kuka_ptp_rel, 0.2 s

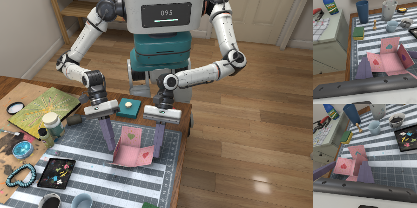R joints 18 45 -19 117 -144 70 64, 555 -262 51, 68 17 -71, -30 -82 -48, 0. L joints 66 4 -78 81 -153 69 58, 610 -102 58, 66 -24 -71, -35 -94 0, 0. Torso joints 269. Base. Camera 1038 -154 767, -69 8 -72, 13 99 -1

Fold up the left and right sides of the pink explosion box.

R: PTP_REL {A1 -0.66, A2 -0.46, A3 0.24, A4 -0.17, A5 -0.14, A6 -1.30, A7 0.26}
L: PTP_REL {A1 -0.20, A2 0.33, A3 1.04, A4 0.43, A5 0.90, A6 -0.69, A7 0.23}
L: GRIP(0.5)
